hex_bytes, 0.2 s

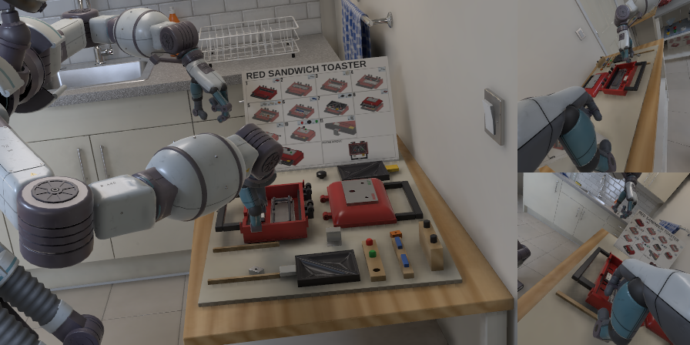R -84 687 1498, 0 100 5, -1 -5 100, 16, tips 24 32 133, 26 83 135, 9 54 93. L -192 574 1957, 0 100 0, -74 0 68, 28, tips 24 -25 134, 24 -92 136, 9 -54 92. Base. Camera 754, -4 35 93, 99 11 0

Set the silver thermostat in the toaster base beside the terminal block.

8165D37E27F47F17E8DD6800800800800800800800800800800800800800800800C41800800800800800800800800800800800800
